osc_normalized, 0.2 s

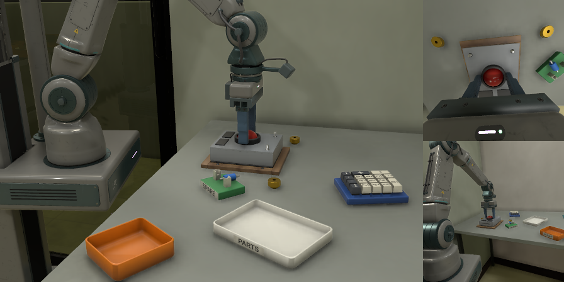R 492 -98 61, 0 0 -100, -22 -98 0, 56. Camera 511 -1092 396, -9 94 -33, 100 9 -3

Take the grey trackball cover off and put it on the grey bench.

[0.000, 0.000, 0.070, 0.000, 0.000, 0.000, 0.08]
